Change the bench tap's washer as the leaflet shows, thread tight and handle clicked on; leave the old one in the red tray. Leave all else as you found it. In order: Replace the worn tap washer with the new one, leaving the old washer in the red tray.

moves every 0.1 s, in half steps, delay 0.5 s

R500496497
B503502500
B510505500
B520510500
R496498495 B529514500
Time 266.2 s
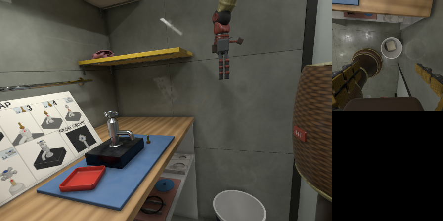C512 R573515461500600499523500597132e607366400

B534517501
B534518501
B530516500
B524512500
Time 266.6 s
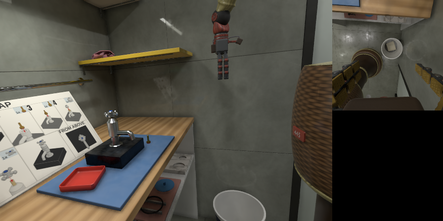C512 R568514460500600499523501597132e602367399

B514507500
hold
hold
hold
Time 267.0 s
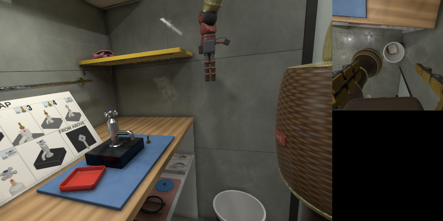C512 R552515455501600499523500597132e588366395

hold
hold
hold
hold
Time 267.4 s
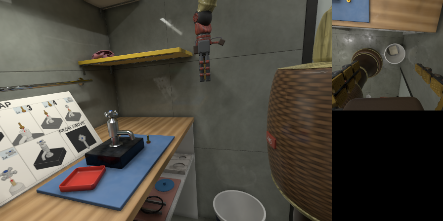C512 R551514455500600499523501597132e584366394

hold
R495496476500500500460
R485494454500500500460
R475492424500502500460
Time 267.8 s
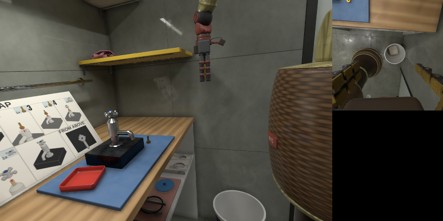C512 R550515455501600499523501597132e584366394

R469490406
R465492394500502500500
R465492391498502501460
R464492392498502501460
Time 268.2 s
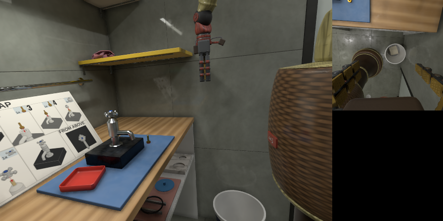C512 R549515451501600499523501597132e583365392

R464492392498502501463
R461492389498502501500
R460492390497502502500
R450492395497502502500
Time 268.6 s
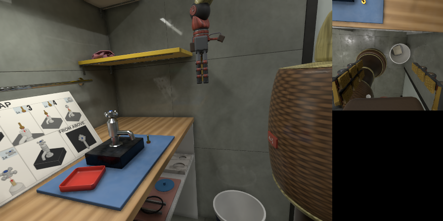C512 R542513431501600500524499597111e582361380

R438492404497502502500
R419492423497502502500
R403492445497502502500
R393494471498502501500
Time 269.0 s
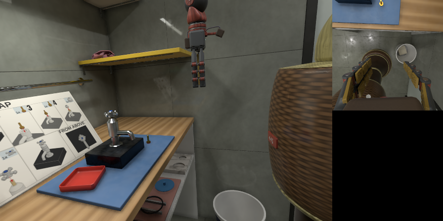C512 R534512409501600501526499597075e581358369

R388496494498502501500
R387496513497502502500
R388496522497504502500
R389496526
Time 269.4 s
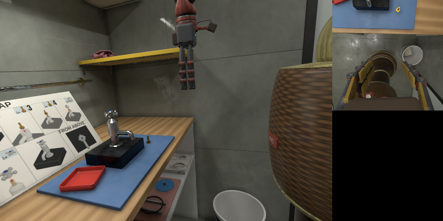C512 R516511392501600501528499596074e575359363

R389496526500502503500
R391498525500502503500
R390500523
R390504523501502502500
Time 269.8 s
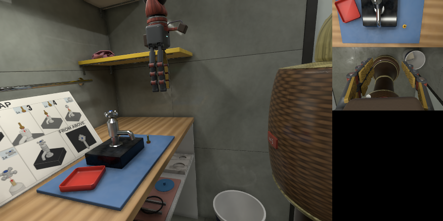C512 R495511394501600500529500596074e561365366

R392510519502504503500
R404518512
R420522507
R446522501
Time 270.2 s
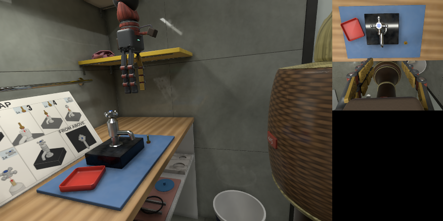C512 R469511400501600499531500595074e547374370

R470520497
R490512497500502503500
hold
hold
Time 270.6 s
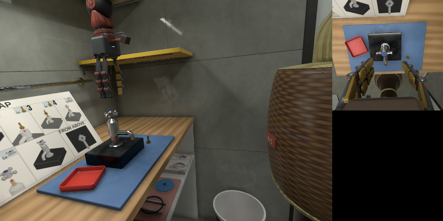C512 R450516402501600500533499595074e534386372

hold
hold
hold
hold
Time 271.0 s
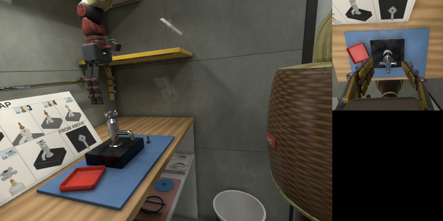C512 R447518402500600500534500594074e531389373

R504494499
hold
hold
hold
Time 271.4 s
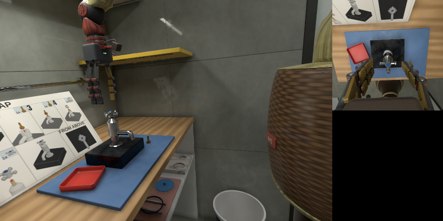C512 R447518402500600500533500594074e530389373

hold
R512510496
R522524493
R522542493
R513548498500500500470
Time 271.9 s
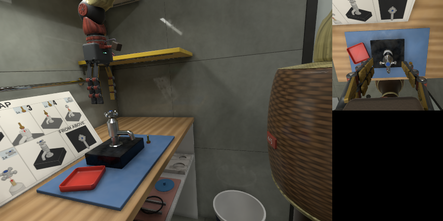C512 R447518402500600500533500594074e531389373

R504546499
R503532500
R503514500
hold
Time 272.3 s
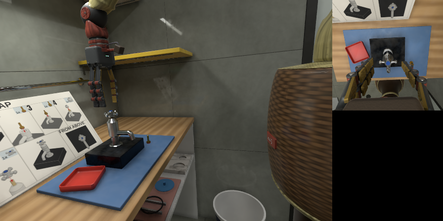C512 R450523401500600500533500594074e531390373

hold
hold
hold
hold
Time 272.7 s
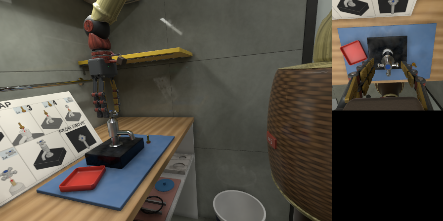C512 R450531401500600500533500594063e528394373

hold
hold
hold
hold
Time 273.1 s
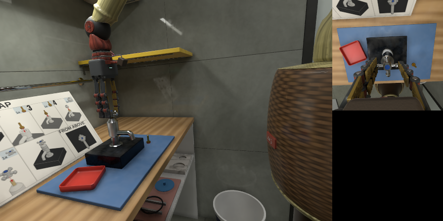C512 R451531401500600500534500594055e528394373

R503486498
R503478498
R503466498
R504466495
R512462479
R524460459
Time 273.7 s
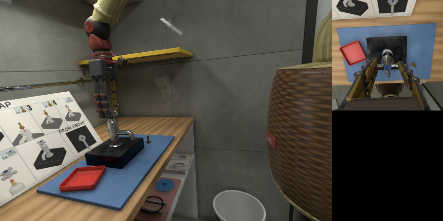C512 R451531401500600500534500594055e528394373

R539470433
R549486413
R554502402
R553514405
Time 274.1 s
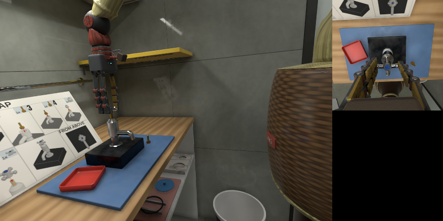C512 R451525400500600500533500594055e531390372

R546540418
R538568434
R528592454
R518602471
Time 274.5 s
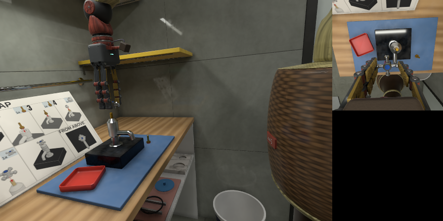C512 R459521386499600501534500594055e537381363

R511604484
R508604494
R506600498
R504592502
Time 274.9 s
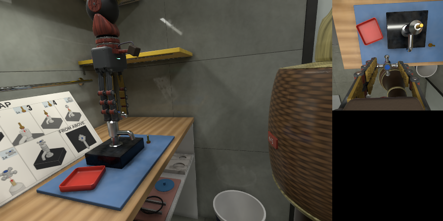C512 R468534369500600501534499594055e535384357

R502572503
R504552502
R501530502
R503520500501500502519
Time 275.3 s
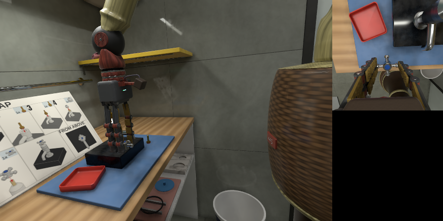C512 R469554366501600500534499594055e525398357

hold
R501500502
hold
hold
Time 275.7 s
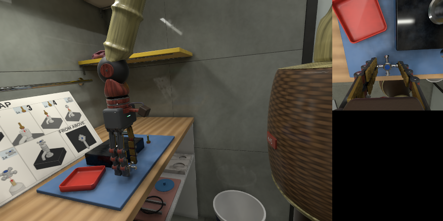C512 R469569366500600500533500594055e521407358

hold
hold
hold
hold
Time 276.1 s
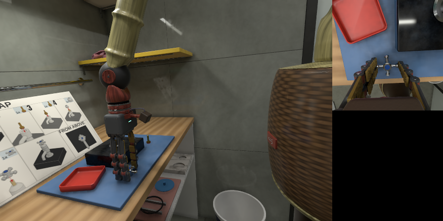C512 R469570366500600501533499594055e520408358

hold
hold
hold
hold
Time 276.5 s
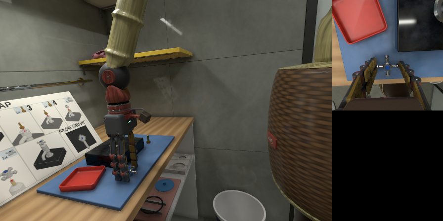C512 R469570366500600501533499594066e520408358

hold
R504472502
R504446502500500500483
R501412502
R504396502
R498382504
